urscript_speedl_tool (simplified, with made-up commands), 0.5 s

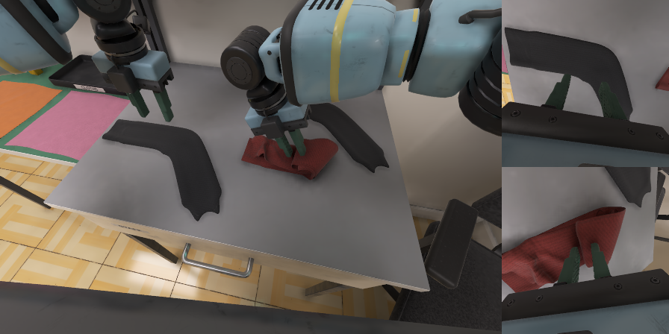R 96 347 289, 47 87 -16, 82 -50 -28, 20. L -201 291 345, -1 100 -1, 97 0 -24, 47. Base. Head 5 55. Camera 504, 0 82 57, 100 0 0

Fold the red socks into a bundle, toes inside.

right: speedl(in_tool([0.000, -0.039, -0.092, 0.32, 0.00, -0.02]), a=5)
right: rq_move(160)
left: speedl(in_tool([0.000, 0.000, 0.000, 0.00, 0.00, 0.00]), a=5)
left: rq_move(146)
set_base([0.000, 0.000, 0.000])
set_head([0.00, 0.00])
